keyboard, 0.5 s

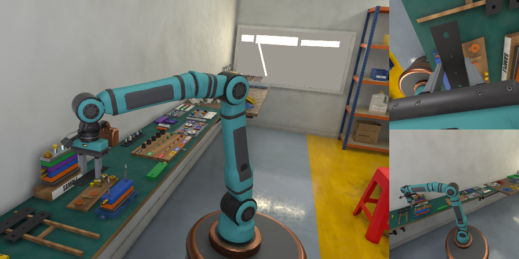R -316 481 902, 0 100 -1, -95 0 30, 43. Base. Camera 1442, 2 32 95, 100 -6 0

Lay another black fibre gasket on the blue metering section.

> d51 f9 w52 x5
